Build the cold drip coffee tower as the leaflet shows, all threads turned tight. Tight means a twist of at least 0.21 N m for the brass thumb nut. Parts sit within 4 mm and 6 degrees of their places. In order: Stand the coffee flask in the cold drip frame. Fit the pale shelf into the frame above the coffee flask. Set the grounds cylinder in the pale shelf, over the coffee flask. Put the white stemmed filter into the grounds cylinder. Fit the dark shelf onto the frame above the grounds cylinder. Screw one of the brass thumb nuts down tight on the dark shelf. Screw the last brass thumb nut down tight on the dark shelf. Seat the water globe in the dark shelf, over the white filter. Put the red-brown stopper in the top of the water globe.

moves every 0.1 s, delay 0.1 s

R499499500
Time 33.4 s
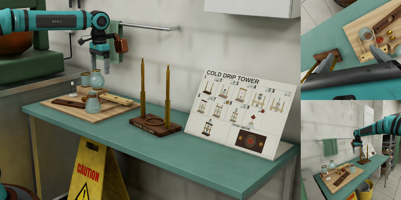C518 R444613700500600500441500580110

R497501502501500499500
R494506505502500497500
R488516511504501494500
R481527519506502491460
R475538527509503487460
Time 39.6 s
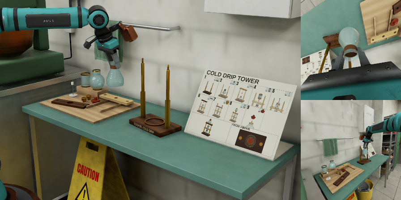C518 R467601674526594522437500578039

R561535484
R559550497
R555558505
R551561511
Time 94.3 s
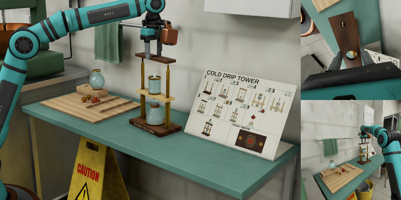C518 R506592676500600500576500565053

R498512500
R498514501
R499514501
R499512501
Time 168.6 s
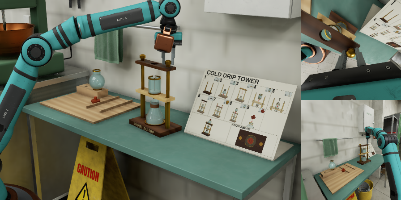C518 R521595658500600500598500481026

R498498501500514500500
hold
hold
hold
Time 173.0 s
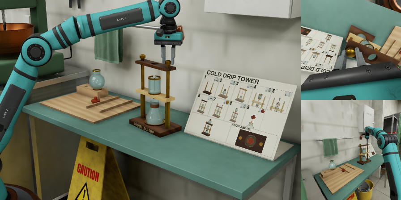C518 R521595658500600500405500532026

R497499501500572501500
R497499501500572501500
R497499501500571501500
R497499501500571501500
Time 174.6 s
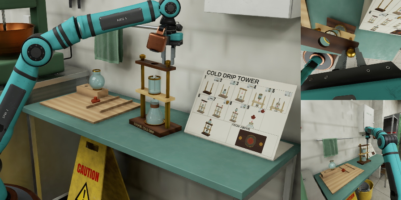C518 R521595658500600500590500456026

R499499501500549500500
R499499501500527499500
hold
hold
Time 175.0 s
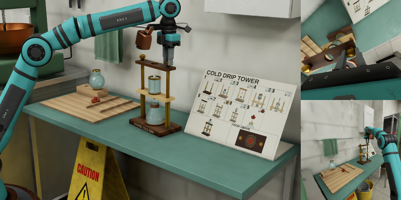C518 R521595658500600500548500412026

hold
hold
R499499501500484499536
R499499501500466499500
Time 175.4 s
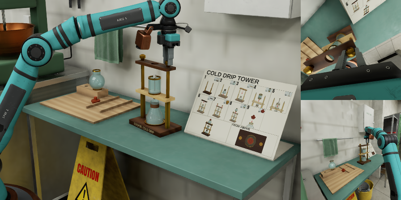C518 R521595658500600500547500411026

R499499501500448500500
R498498500500437500500
R498498500500432500500
R498498500500430500500
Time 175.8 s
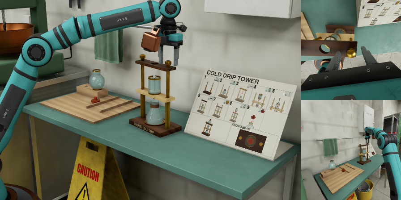C518 R521595658500600500587500452062

R498498501500429500500
R498498501500429499500
R499499501500429499500
R498498500500429499500
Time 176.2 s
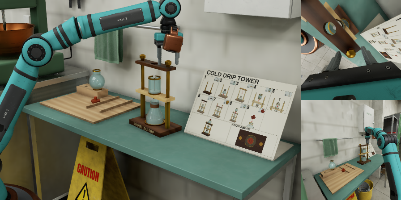C518 R521595658500600500595500531062

R498498500500430500500
R498498500500430500500
R498499500500430500500
R499499500500429500500
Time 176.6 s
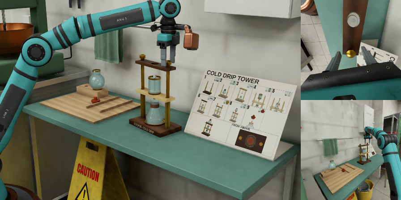C518 R521595658500600500543501590062

R498498500501429500500
R499498500501429500500
R498498500501429500500
R498498500500429500500
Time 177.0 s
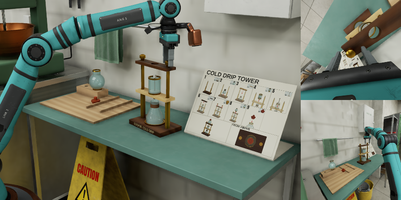C518 R521595658500600500464500593062

R498499500500429500500
R498499500500430500500
R499499500501430500500
R499498500501429500500
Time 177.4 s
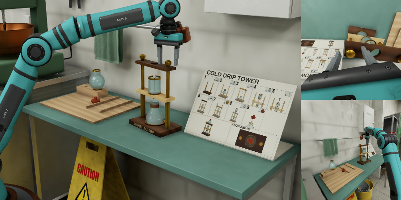C518 R521595658500600499407500538062

R499498500500429500500
R498498500500429500500
R498498501500430500500
R498498500500431500460
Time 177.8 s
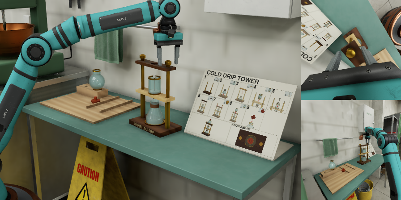C518 R521595658500600500409500458062

R499499500500448500460
R499499500500469500460
R498499500500488500469
R498499500500499500500
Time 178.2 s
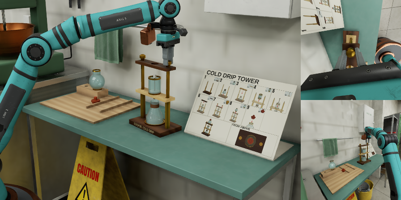C518 R521595658500600500445500416026

R498499500500519500500
R498499501500541500500
R498499501500560500500
R498499501500568500500
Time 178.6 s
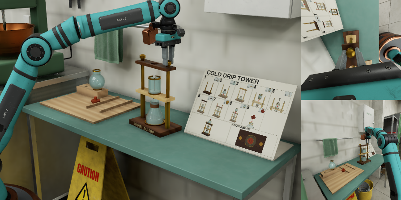C518 R521595658500600500426500432026

R498499501500571500500
R498499500500571500500
R498499500500571500500
R498499500500571500500
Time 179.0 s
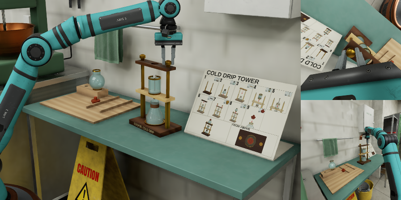C518 R521595658500600500400500506026

R497499501500571500500
R497499501500572500500
R497499501500572500500
R497499501500572500500
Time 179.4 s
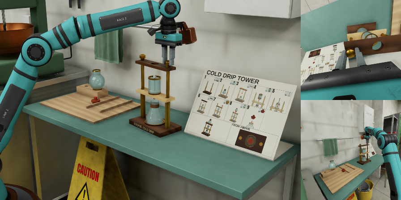C518 R521595658500600500436500577026

R497499501500571500500
R498499501500571500500
R498499501500571500500
R498499501500572500500
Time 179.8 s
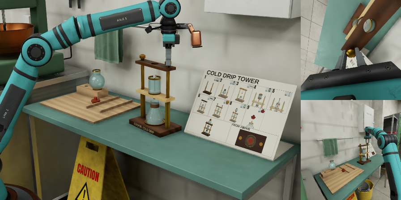C518 R521595658500600500512500599026

R498499501500572500500
R498499501500571500500
R498499501500571500500
R498499501500571500500
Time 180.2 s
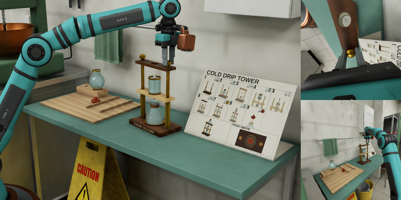C518 R521595658500600500580500560026

R498499501500572500500
R498499501500572500500
R498499501500572500500
R498499501500571500500
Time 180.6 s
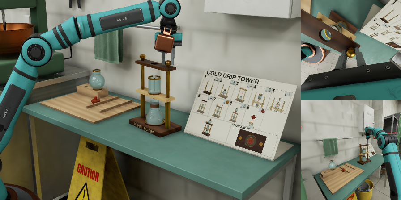C518 R521595658500600500598500482026

R498499501500557500500
R498499501500535500500
hold
hold
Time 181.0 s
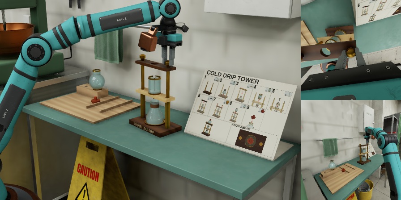C518 R521595658500600500572500430026

hold
hold
R499499501500501500515
hold
hold
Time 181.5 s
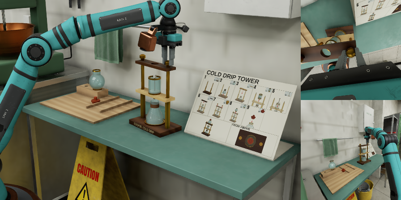C518 R521595658500600500571500429029

R498498500
hold
hold
hold
hold
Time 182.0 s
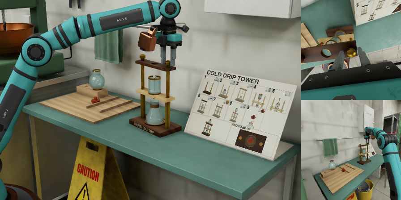C518 R521595658500600500570500429041

R499497500
R499492500
R497484500
R491475500
R482470499
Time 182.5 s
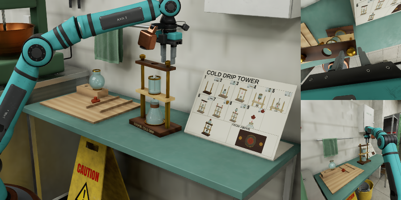C518 R521593658500600500570500429041

R464474498
R446482498500499500500
R431492503499494501500
R425501512496488503500
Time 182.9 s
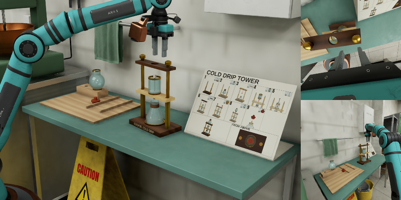C518 R509585657500600500571500429041

R428510527493477505500
R433516540489468507500
R440519550487461508500
R446521556484457507500
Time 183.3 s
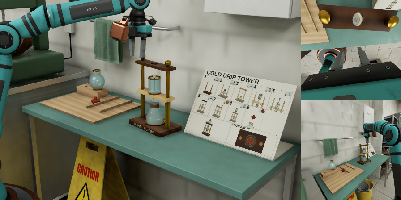C518 R486589666496599491587499450041

R453521559483455505500
R457521560482454503530
R460521561482454500500
R462521562483454498500
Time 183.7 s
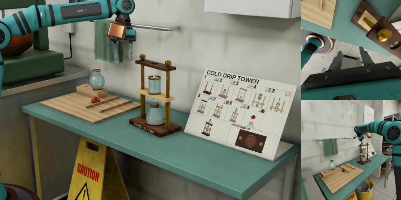C518 R471596685500595470600500500062

R463521563483454495500
R464521564484454493500
R465521565485454491500
R465521566486453489500
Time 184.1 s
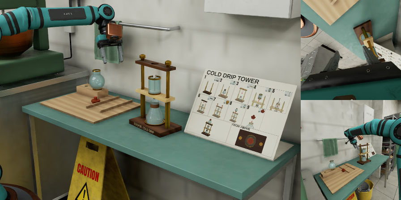C518 R458604706525587457586500551071

R466521568488453487500
R465521569490453486500
R465520571493453484500
R465520572495453484500
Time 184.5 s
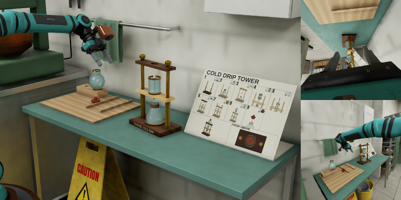C518 R447611728558575468547501588071

R464520573498453483500
R463520574500453483500
R462519574503454483500
R462519571504456484500
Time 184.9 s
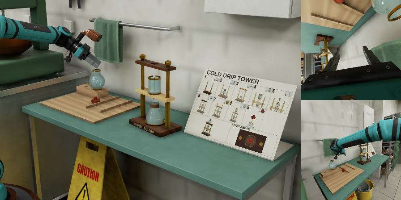C518 R435618753580560503496501600071

R465516563506461486500
R470513552506467489500
R478509537505476492500
R485506524504484495500
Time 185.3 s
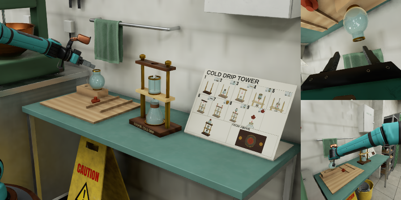C518 R423623773579546540454501589071

R493503512503491498500
R498500505
hold
hold
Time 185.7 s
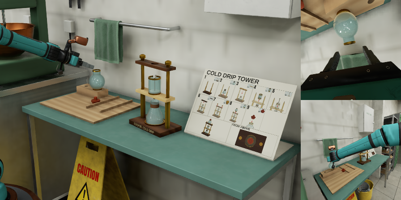C518 R420625778576542550445500583071

R500499499
hold
R501500500
R504503501
R509508504
R515514508
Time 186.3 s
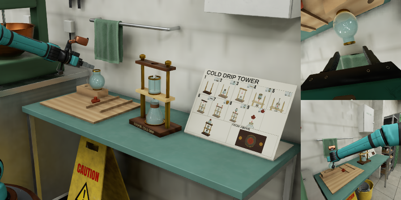C518 R421625778576542550445500583071

R519518511
R520519512
R517517510
R512511507
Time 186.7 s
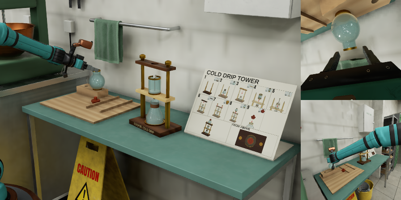C518 R426631782576543550445500583071

R507506503
R503502501
hold
R500499499
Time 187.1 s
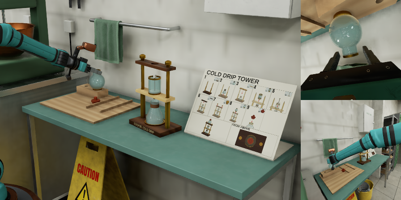C518 R430634784576542550445500583071

R500498499500500500460
R500498499500500500460
R500498499500500500460
R499499499500500500490
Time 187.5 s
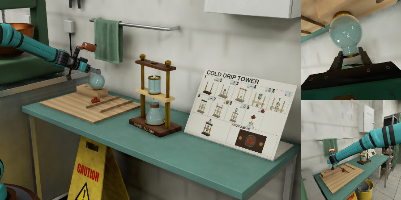C518 R430634784576542550445500583043

R499497499500500500490
R499494499500500500490
R500486499
R500477498
R500472498
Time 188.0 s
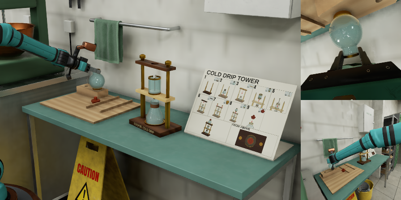C518 R430633784575543550445500583043

R499471498
R499474499
R499481499
R500487499501500499500
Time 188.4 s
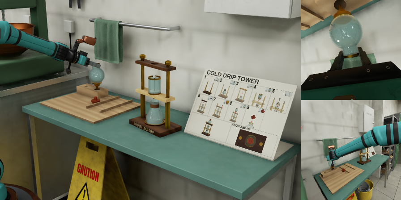C518 R430625784575543550445500583043

hold
R500496499
hold
hold
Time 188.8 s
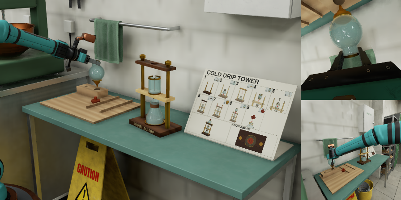C518 R430622784576542550445500584043

hold
hold
R500498497
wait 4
R502495493500500501500
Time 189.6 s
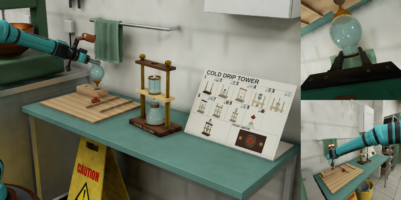C518 R430622783576542550445500583043

R505491486499500502500
R511482472498499503500
R516474458497499504500
R521468446496498506500
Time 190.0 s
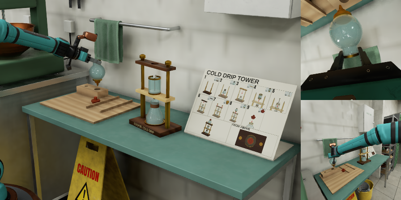C518 R432619778574545550445500583043

R524464439496498506500
R526461435496498507500
R527459433495498507500
R527459432495498506500
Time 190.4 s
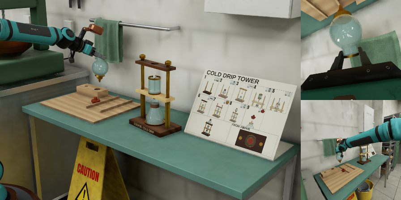C518 R441608759570552549443499582043

R527459432496498505500
R527459432497498503500
R527457432498498502500
R527458432
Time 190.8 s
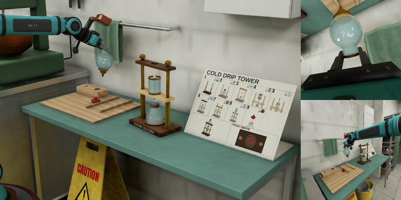C518 R450595736565559548441500580043

R528457432500498499500
R528457433502498497500
R529457433503498496500
R529457433504499495500
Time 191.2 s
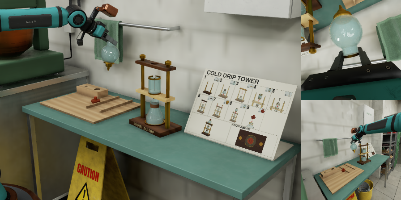C518 R460581714564558550438499579043

R530457433504499494500
R533458434505499493500
R537459436505499492500
R546464441505499493500
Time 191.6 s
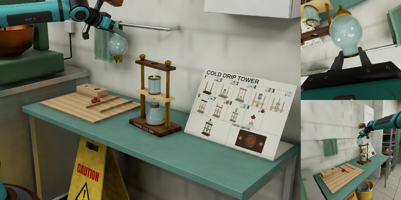C518 R471567693566551555437499578043

R554470447504499493500
R563483461504499495500
R567494475
R563503489
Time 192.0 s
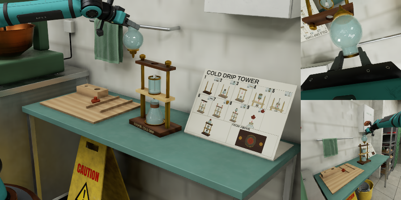C518 R489559676569544558436500577043

R554507497
R539507502
R525505502500500499500
R513502502
